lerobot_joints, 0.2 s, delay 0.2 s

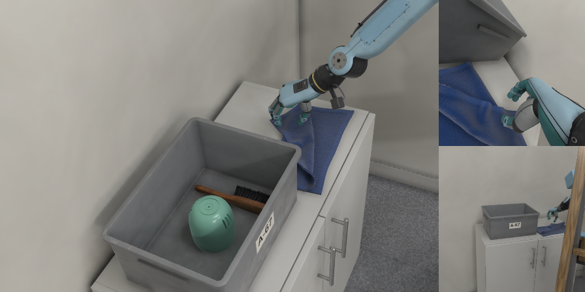R joints -22 42 33 106 27 -8 -62, 657 472 75, 16 11 -98, 30 94 15, 38, tips 15 20 124, 23 74 125, 6 74 125, -10 40 66, -21 39 60. Torso joints 569. Camera -361 855 1099, 69 -13 -71, -29 -95 -11
{"j1.pos": -22.4, "j2.pos": 42.0, "j3.pos": 33.3, "j4.pos": 106.4, "j5.pos": 26.8, "j6.pos": -8.4, "j7.pos": -62.4, "grip.pos": 40, "thumb_x.pos": 15.1, "thumb_y.pos": 20.3, "thumb_z.pos": 123.9, "index_x.pos": 23.4, "index_y.pos": 73.8, "index_z.pos": 125.2, "middle_x.pos": 6.1, "middle_y.pos": 73.7, "middle_z.pos": 124.9, "ring_x.pos": -9.7, "ring_y.pos": 40.0, "ring_z.pos": 66.1, "little_x.pos": -21.0, "little_y.pos": 39.1, "little_z.pos": 59.5, "t1.pos": 569.0}

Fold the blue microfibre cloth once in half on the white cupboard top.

{"j1.pos": -23.2, "j2.pos": 54.3, "j3.pos": 27.7, "j4.pos": 75.6, "j5.pos": 14.9, "j6.pos": 33.2, "j7.pos": -69.9, "grip.pos": 40, "thumb_x.pos": 15.1, "thumb_y.pos": 20.4, "thumb_z.pos": 123.9, "index_x.pos": 23.4, "index_y.pos": 73.8, "index_z.pos": 125.2, "middle_x.pos": 6.1, "middle_y.pos": 73.7, "middle_z.pos": 124.8, "ring_x.pos": -9.8, "ring_y.pos": 40.0, "ring_z.pos": 66.2, "little_x.pos": -21.6, "little_y.pos": 38.9, "little_z.pos": 59.6, "t1.pos": 569.0}
